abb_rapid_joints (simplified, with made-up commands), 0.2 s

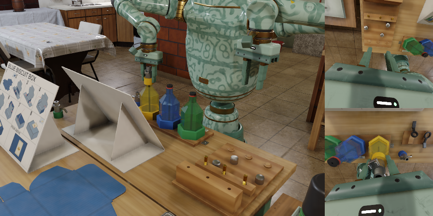R joints 111 27 -111 117 116 -84 92, 400 -88 188, 2 1 -100, 34 -94 0, 40. L joints 142 81 -123 116 141 -118 74, 391 410 307, 1 -1 -100, 0 -100 1, 39. Torso joints 315. Base. Camera 1096 867 590, -57 -71 -42, -78 63 1
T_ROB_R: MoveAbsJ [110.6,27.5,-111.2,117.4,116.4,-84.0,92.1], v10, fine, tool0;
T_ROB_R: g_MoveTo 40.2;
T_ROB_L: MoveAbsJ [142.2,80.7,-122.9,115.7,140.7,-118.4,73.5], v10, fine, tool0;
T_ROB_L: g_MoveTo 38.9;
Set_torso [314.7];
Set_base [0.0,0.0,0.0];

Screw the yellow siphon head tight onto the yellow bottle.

T_ROB_R: MoveAbsJ [111.0,27.6,-111.7,117.4,116.6,-82.9,96.2], v10, fine, tool0;
T_ROB_R: g_MoveTo 30.5;
Set_base [0.1,0.0,0.0];
